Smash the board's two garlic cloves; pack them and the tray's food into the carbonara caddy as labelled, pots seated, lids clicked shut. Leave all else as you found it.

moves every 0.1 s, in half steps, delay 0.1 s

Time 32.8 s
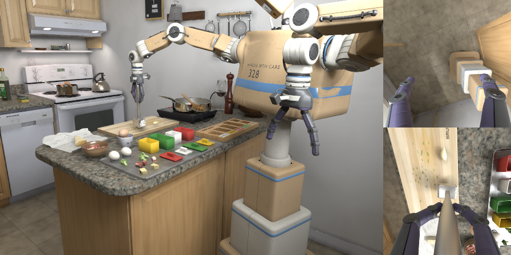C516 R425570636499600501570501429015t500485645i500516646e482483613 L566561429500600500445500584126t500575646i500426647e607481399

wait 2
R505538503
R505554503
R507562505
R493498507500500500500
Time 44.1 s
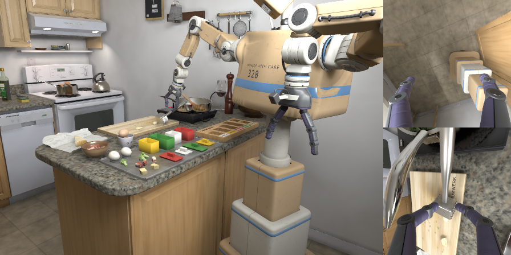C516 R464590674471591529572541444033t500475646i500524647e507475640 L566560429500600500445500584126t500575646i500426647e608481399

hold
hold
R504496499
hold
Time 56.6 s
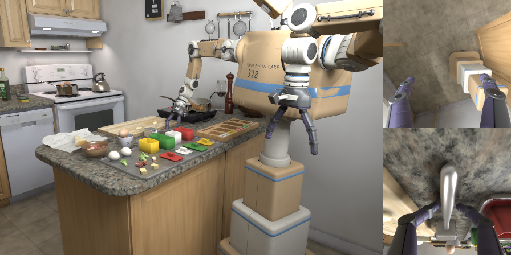C516 R468613641463586466569500428029t500477646i500524646e508500647 L566560429500600500445500584126t500575646i500426647e608481399

Rt500506500i500495500
Rt500506500i500495500
Rt500506500i500495500
Rt500503498i500495498
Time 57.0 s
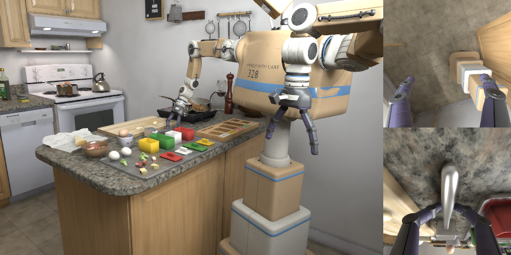C516 R468613641463586466569500428021t500483647i500520647e508500647 L566560429500600500445500584126t500575646i500426647e608481399

Rt500507496i500487495
Rt500512494i500480492
Rt500513494i500481492
R502492500t500513495
R500472498502500498500
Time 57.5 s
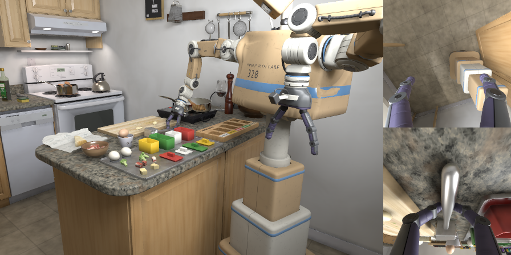C516 R468613641463586466569500428018t500484646i500518646e508500647 L566560429500600500445500584126t500575646i500426647e608481399

R495450493
R488428486503500495500
R482412478505500495500
R473408472507500493500
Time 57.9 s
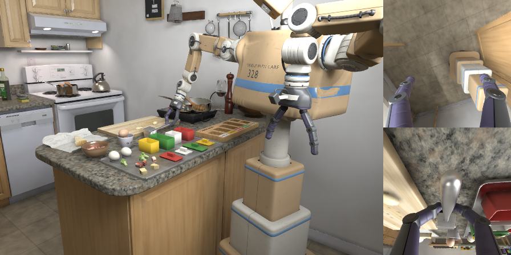C516 R466602639466588468569500427018t500484646i500518646e509491647 L566560429500600500445500584126t500575646i500426647e608481399

R466412463507500493500
R459424458505500493500
R454430455505498493500
R459446458505498495500
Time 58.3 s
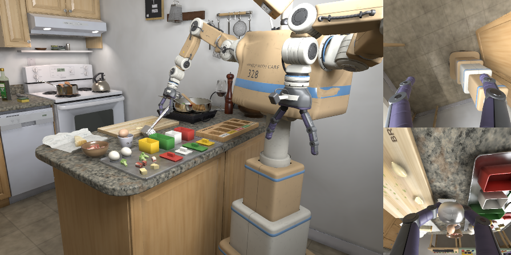C516 R457584631471592473569500428018t500484646i500518646e510473641 L566560429500600500445500584126t500575646i500426647e608481399

R468462465503500495500
R485478480
hold
hold
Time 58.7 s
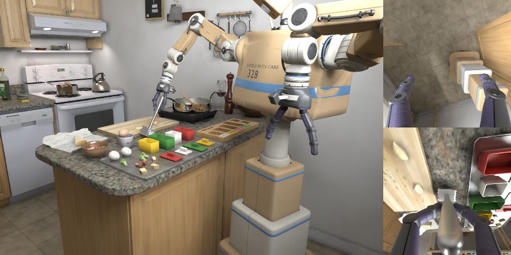C516 R453580626473593474569500427018t500484646i500518646e509470639 L566560429500600500445500584126t500575646i500426647e608481399

hold
R502496500
hold
hold
hold
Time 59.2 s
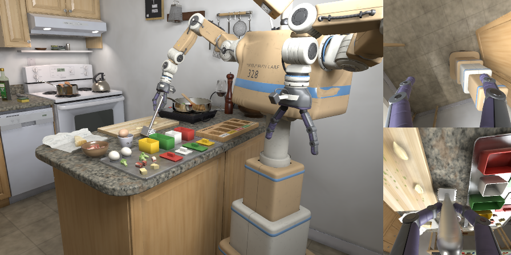C516 R452580626473593474569500427018t500484646i500518646e509470639 L566560429500600500445500584126t500575646i500426647e608481399

R492492489505500495500
R478488477512500488500
R464484463519500481500e446494452
R457486458521500478500e431498436
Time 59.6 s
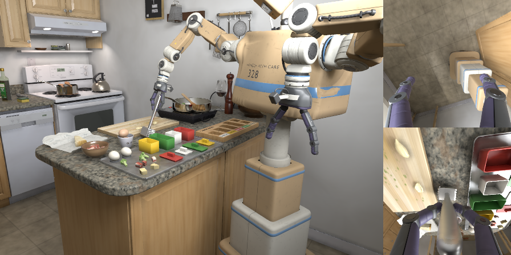C516 R448578622480596481569500427018t500484646i500518646e503469634 L566560429500600500445500584126t500575646i500426647e608481399

R454488455523500476500
R459494456521500478500
R465498459519500481500
R475500468514500486500
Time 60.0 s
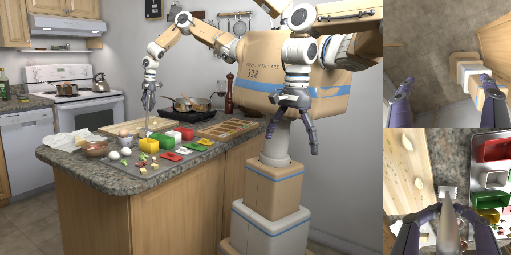C516 R440578615495600495569500427017t500484646i500518646e492470621 L566560429500600500445500584126t500575646i500426647e608481399

R489498481507500493500
hold
hold
hold
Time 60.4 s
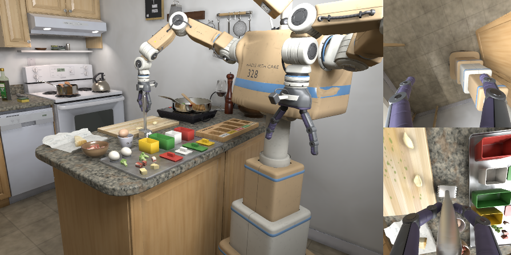C516 R438578612500600500569500427017t500484646i500518646e485472612 L566560429500600500445500584126t500575646i500426647e608481399

Rt500510496i500486495
Rt500503499i500495499
R502500500t500499500i500501500
R500506500t500497500i500503500
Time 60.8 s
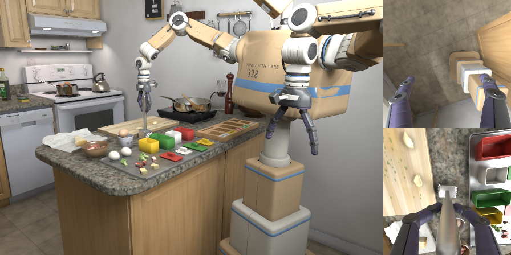C516 R437578612500600500569500427019t500482646i500519646e485472612 L566560429500600500445500584126t500575646i500426647e608481399

R502516500t500495500i500505500
R502520500
R502514500t500496500i500502500
Ri500501500
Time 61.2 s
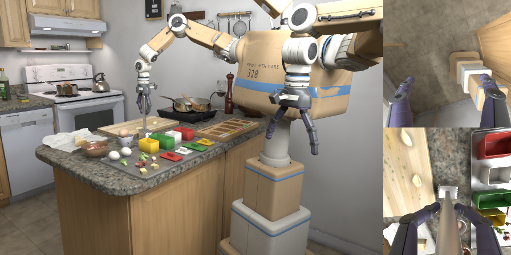C516 R437581612499600500569500427029t500478646i500523646e484474612 L566560429500600500445500584126t500575646i500426647e608481399

R504506501t500498500
Ri500501500
hold
hold
Rt500505500i500496500
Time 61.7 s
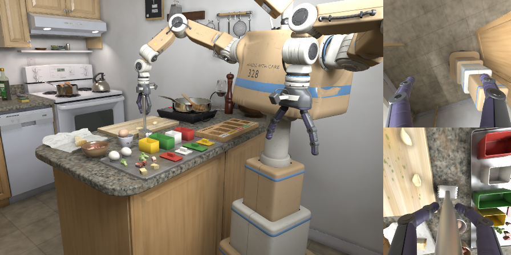C516 R437581612499600499569500427031t500476646i500524646e484474612 L566561429500600500445500584126t500575646i500426647e608481399

R504504501
Rt500505500
Rt500505500i500496500
Rt500505500i500496500
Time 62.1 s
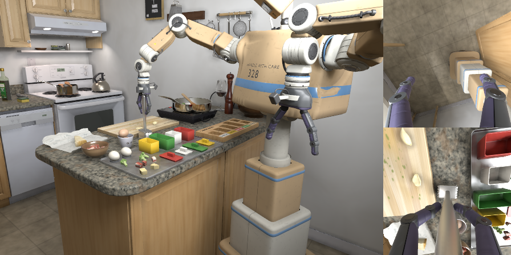C516 R437581611499600499569500427022t500481646i500520646e484474612 L566560429500600500445500584126t500575646i500426647e608481399

Rt500505500i500496500
Rt500504498i500494498
Rt500514493i500479491
Rt500523488i500467482
Rt500525487i500464480
Rt500525487i500464480
R504500501
R504476501
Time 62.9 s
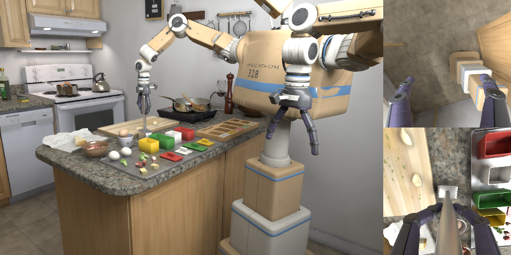C516 R437581612499600499569500427015t500485645i500517646e484474612 L566560429500600500445500584126t500575646i500426647e608481399

R504446501
R504410501
R507392507
R510402535
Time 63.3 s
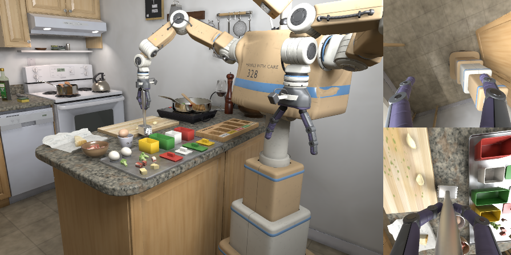C516 R437569612499600499569500427015t500485645i500517646e490465612 L566560429500600500445500584126t500575646i500426647e608481399

R513426569
R515452595
R517468607502498500500
R517476611
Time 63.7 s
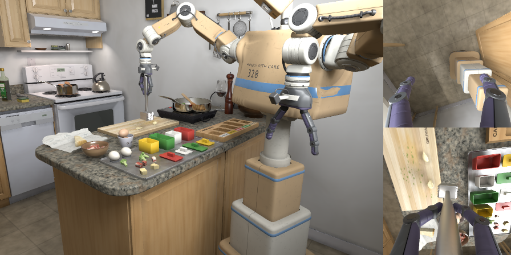C516 R439556624499600499569500427015t500485645i500517646e494461616 L566560429500600500445500584126t500575646i500426647e608481399

R519476610502498500500
R519476606
R518476602502498500500
R516480587
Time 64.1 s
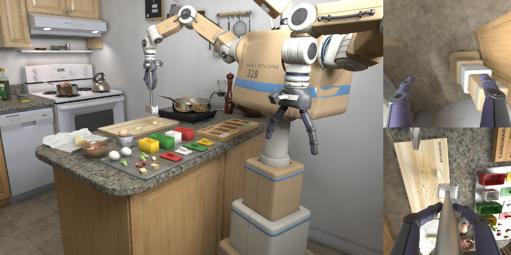C516 R442552650500600499570500428015t500485645i500517646e496465623 L566560429500600500445500584126t500575646i500426647e608481399

R515484569
R510488539
hold
R504494499
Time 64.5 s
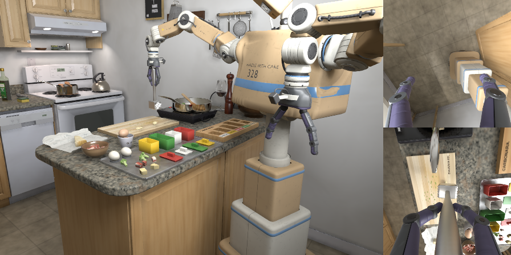C516 R444550662500600500570500429015t500485645i500517646e496468626 L566560429500600500445500584126t500575646i500426647e608481399

hold
hold
hold
R500534498500498500500
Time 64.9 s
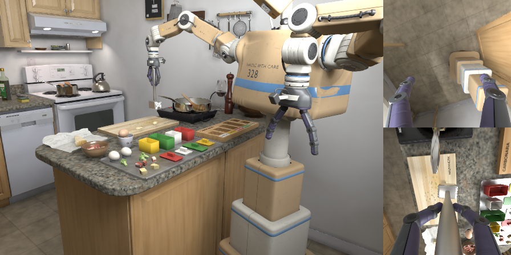C516 R444550662500600500570500429015t500485645i500517646e496468625 L566560429500600500445500584126t500575646i500426647e608481399

R497572494
R499586496
R502574498
R504552497498500502500
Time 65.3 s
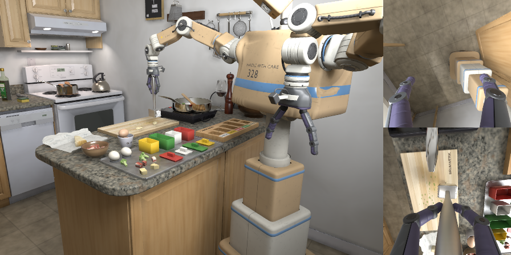C516 R443566661501600500571500429015t500485645i500517646e493476628 L566560429500600500445500584126t500575646i500426647e608481399

R506534497
R504520499
R506516499
R506518499
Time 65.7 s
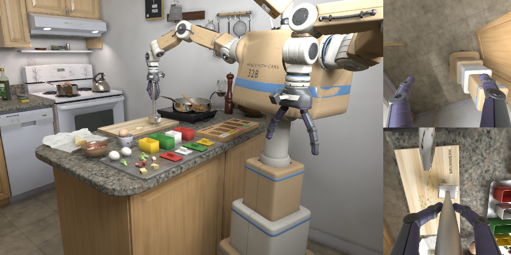C516 R443570661499600500571501429015t500485645i500517646e492480629 L566561429500600500445500584126t500575646i500426647e608481399

hold
hold
hold
hold
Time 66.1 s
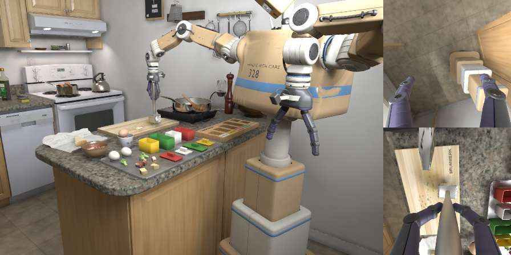C516 R443570661499600501571501429015t500485645i500517646e492480629 L566561429500600500445500584126t500575646i500426647e607481399

R509538507
R511556508
R514562510
R495502509500500500500
hold
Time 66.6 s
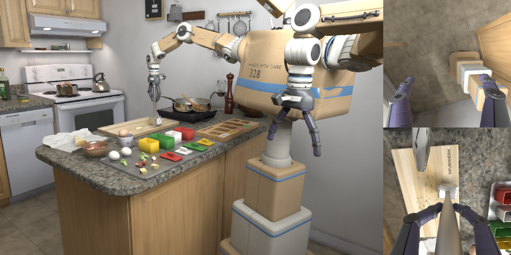C516 R444573661499600500571501429015t500486645i500517646e492482629 L566561428500600500445500583126t500575646i500426647e607481399

R492482503502500502500
hold
hold
R505470495
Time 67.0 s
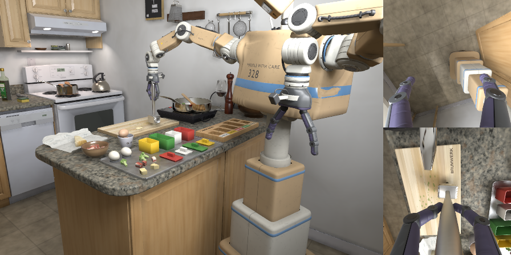C516 R442572662499600501571501429015t500485645i500517646e492480629 L565560429500600500445500584126t500575646i500426647e608481399

R505440481
R499440445500500500500
R494460414
R489480394500502498500
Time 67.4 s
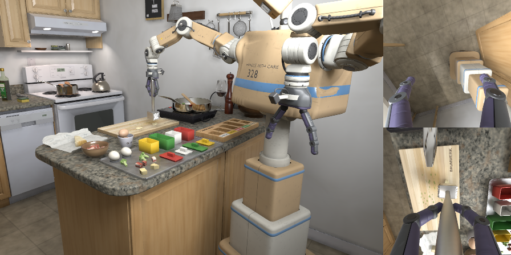C516 R441563655499600501571502429015t500485645i500517646e493471625 L566560429500600500445500584126t500575646i500426647e608481399

R487490391
R489496392
R491496390
R491494390498502500500
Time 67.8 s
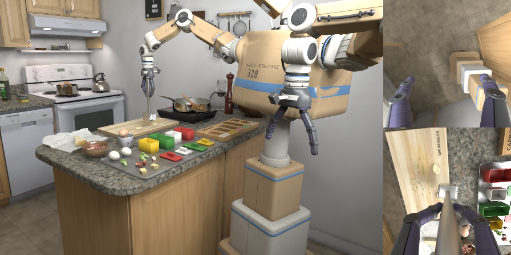C516 R438562636499600501570501429015t500485645i500517646e492467619 L566560429500600500445500584126t500575646i500426647e608481399

R491494392
R492494408
R495496432
R498496464498502498500
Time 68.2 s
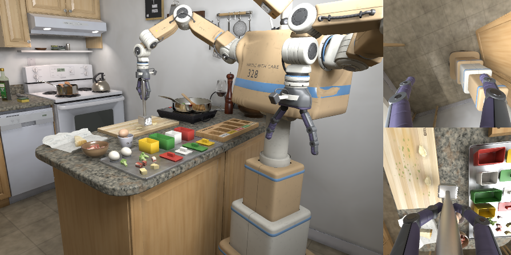C516 R436562612499600501570501428015t500485645i500517646e489464610 L566560429500600500445500584126t500575646i500426647e608481399

R502496486
hold
hold
hold
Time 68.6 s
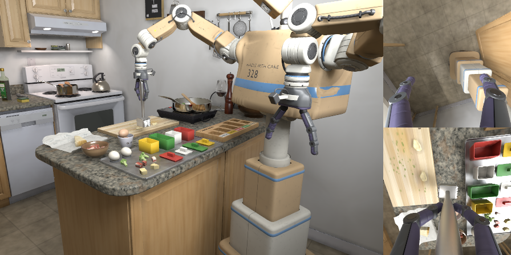C516 R435563609500600500569500428015t500485645i500517646e489464609 L566560429500600500445500584126t500575646i500426647e608481399

hold
R502520500
R502546500500498502500
R502560502
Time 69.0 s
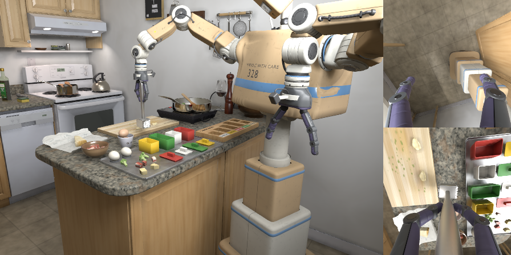C516 R435567609500600500569500428015t500485645i500517646e487467610 L566560429500600500445500584126t500575646i500426647e608481399

R502560500
R502552500
R504538499
R504518499
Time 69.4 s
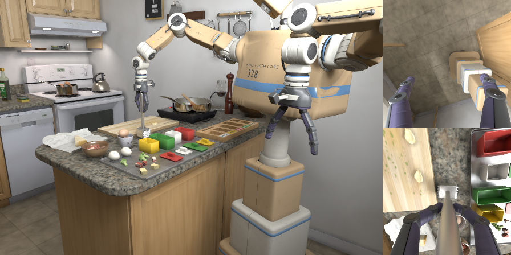C516 R435579609500600500570500428015t500485645i500517646e483474610 L566560429500600500445500584126t500575646i500426647e608481399

R504502499
R504496499
hold
R504496499t500519491i500472486
Rt500507498i500490497
R506492499498502500500t500499500i500501500
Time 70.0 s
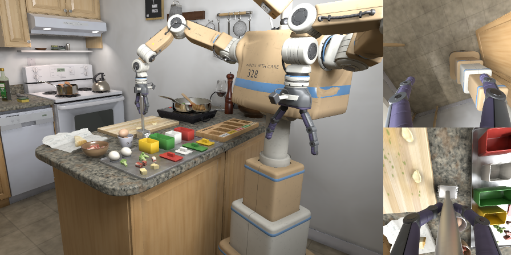C516 R435581609500600500570501428015t500485645i500517646e483475610 L566560429500600500445500584126t500575646i500426647e608481399

R508482499t500497500i500503500
R508474499t500496499i500505499
R506476499t500497499
Ri500502500
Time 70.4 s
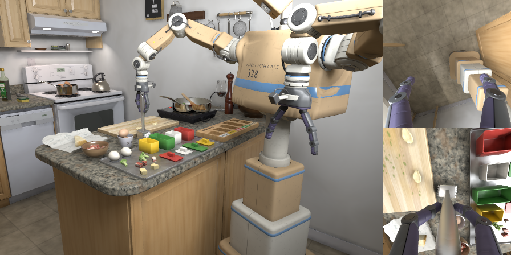C516 R435577609499600499569500428025t500480645i500522646e485473611 L566560429500600500445500584126t500575646i500426647e608481399

R504496499t500499500
hold
hold
Rt500498500
hold
